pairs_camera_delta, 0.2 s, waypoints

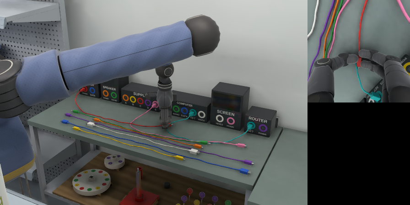R 51 101 1703, 2 90 43, 7 -43 90, 3, tips 0 -13 158, 15 9 161, -15 16 158. Base. Camera 824, -2 -91 -42

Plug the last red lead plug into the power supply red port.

position x=-13 y=-14 z=-5 grip=-3 thumb thumb_x=+0 thumb_y=+20 thumb_z=-15 index index_x=+0 index_y=-21 index_z=-13 middle middle_x=+0 middle_y=-16 middle_z=-9 | base forward=+0 left=+0 turn_left=+0.0
